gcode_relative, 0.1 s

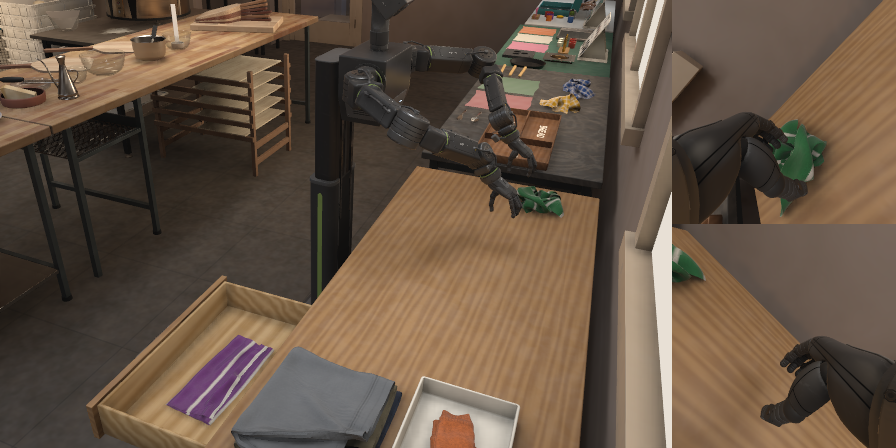R 569 -182 956, 0 0 -100, 100 9 0, 55, tips 13 5 104, 18 73 106, 3 73 105, -11 73 102, -23 75 92. L 561 147 955, 0 0 -100, -100 5 0, 55, tips 13 -6 105, 18 -73 106, 3 -73 105, -10 -73 102, -23 -75 92. Base. Camera 781 -1903 1836, -36 79 -49, 91 42 1

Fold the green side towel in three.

T1 G91 G1 X0.2 Y-0.4 Z-0.2 A0.0 B0.0 C0.0 S54.9
T2 G91 G1 X-1.1 Y13.3 Z-2.7 A0.0 B-0.5 C2.0 S47.7
T2 M100 (thumb) 0.0 -2.0 0.0
T2 M100 (index) 0.0 1.5 0.0
T2 M100 (middle) 0.0 2.4 0.0
T2 M100 (ring) 0.0 2.6 0.0
T2 M100 (little) -0.1 2.0 -0.1
